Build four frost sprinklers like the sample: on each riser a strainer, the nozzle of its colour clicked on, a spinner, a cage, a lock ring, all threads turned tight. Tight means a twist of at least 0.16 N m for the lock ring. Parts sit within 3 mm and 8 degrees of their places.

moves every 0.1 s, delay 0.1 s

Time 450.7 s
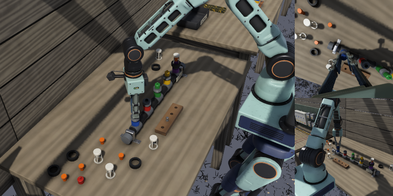C540 R485718489500600500480500598021e554595500

R500499500
hold
hold
R500499500500500500512
hold
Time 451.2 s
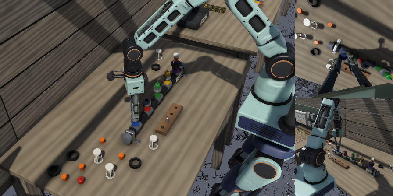C540 R485718489500600500479500598021e554595500

hold
hold
hold
hold
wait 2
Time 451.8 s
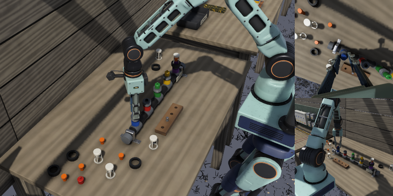C540 R485717489500600500480500598034e554595500

R500498500
R500490500
R500482498
R498477491
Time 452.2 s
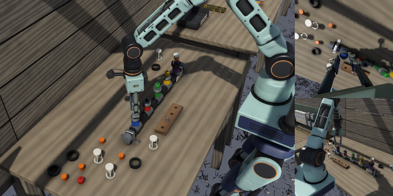C540 R485713489500600500480500598034e556593500

R494476481
R488487468
R484500458
R484514455
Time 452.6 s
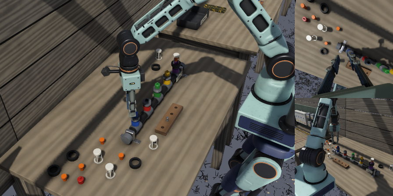C540 R480707476500600500480500598034e554594494

R485522458
R486529462
R488534466
R491538475
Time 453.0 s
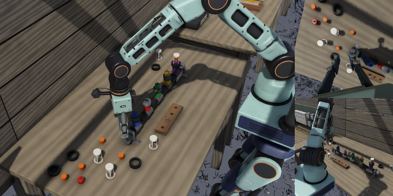C540 R474719459501600500480500598034e544605486

R494537484
R497530492
R499520497
R499511500
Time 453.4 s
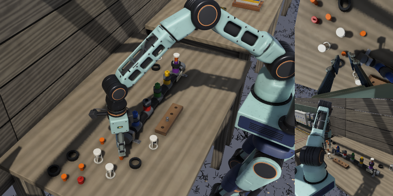C540 R472733454500600500480500598034e538613482

R500505500
hold
hold
hold
R499505501
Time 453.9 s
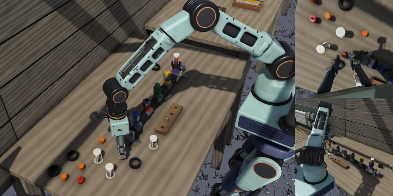C540 R472734454500600500480500598034e538613482

R499511501
R500513500
R500512500
R500509500
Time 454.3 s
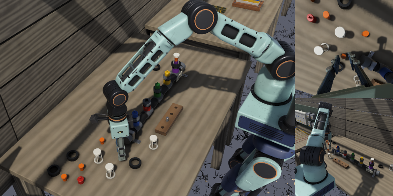C540 R472738454500600500479500598034e536616482

hold
R500501500
R500500500500500500484
hold
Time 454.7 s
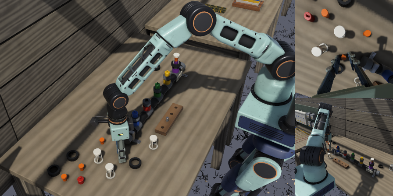C540 R471740454500600500479500598033e536617482

hold
hold
hold
hold
R500490500500500500497
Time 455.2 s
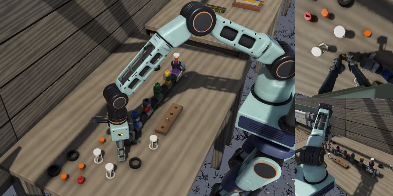C540 R471740454500600500479500598020e536617481

R501478501
R503464505
R505456510
R507452516
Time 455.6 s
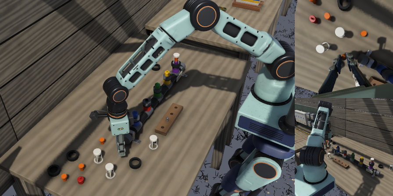C540 R472728456500600500480500598020e541608484

R510454522
R513460530
R516467535
R518473539e525478523
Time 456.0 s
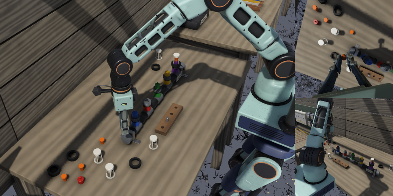C540 R477709467499600500480500598020e553595491

R519479542
R520485546
R520489546
R521493547
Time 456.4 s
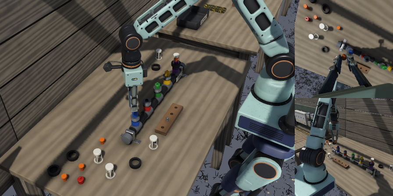C540 R487701486500600500479500598020e564587500

R521497547
R521501548
R521503547
R521505547
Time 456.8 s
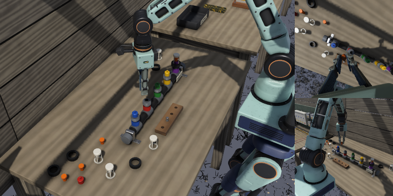C540 R496700506500600500480500598020e572584506

R521507547
R520510545
R518512540
R513511528
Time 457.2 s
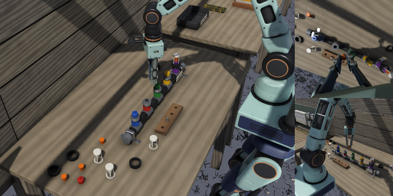C540 R506703526500600499480500598020e576583512

R507509517
R503507508
R501504503
hold
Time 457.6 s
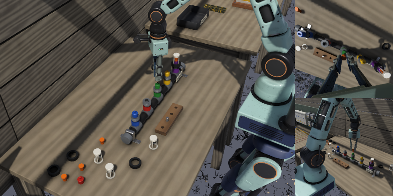C540 R509707533500600500480500598020e576584514

hold
R500503499
R500506499
R500507500
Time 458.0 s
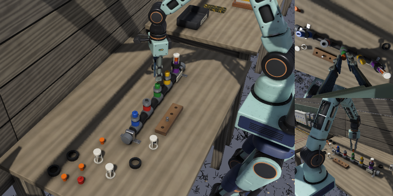C540 R509708532500600500480500598020e575584514

R500508500
R500508500
R500507500
R500505500
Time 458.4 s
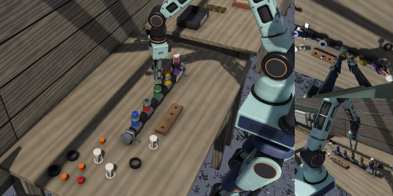C540 R509711532500600500480500598020e574585515

R500503500
hold
hold
R500501500500500500511
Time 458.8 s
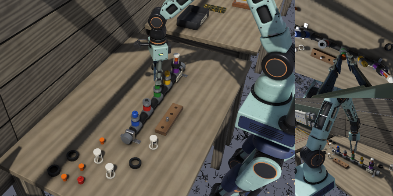C540 R509712532500600500480500598020e573585515

hold
hold
hold
R500494500
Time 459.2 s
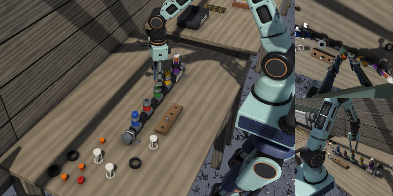C540 R509713532500600500480500598031e573586515

R499484499
R493480492500500500504
R482483480
R471490469
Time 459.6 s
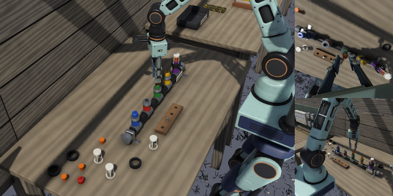C540 R505706529500600500480500598035e575584512

R465495463
R464499462
R464501462
R465503462
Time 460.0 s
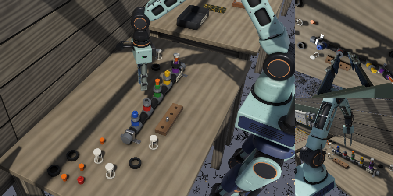C540 R489704513501600500480500598035e564589508

R464505461
R464508461
R464511462
R465514463
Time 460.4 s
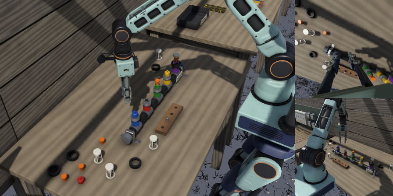C540 R473708496501600500480500598035e551599502

R466518464
R467522465
R469528467
R474533473
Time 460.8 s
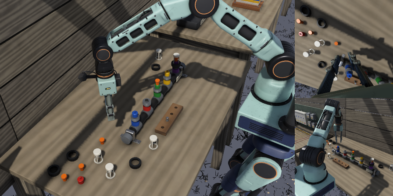C540 R458717481501600500480500598035e537614494

R481537479
R487534487
R494527495
R498517499
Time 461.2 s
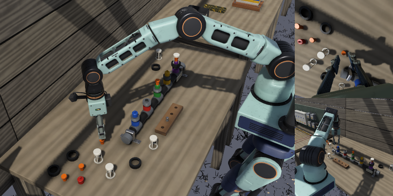C540 R452732474501600500480500598035e530627490

R499507500
R500503500
hold
hold
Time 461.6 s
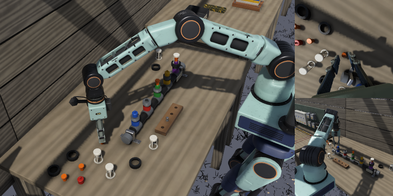C540 R452734474500600500480500598035e530628490

hold
R500505501
R500510501
R500513500
R500511500
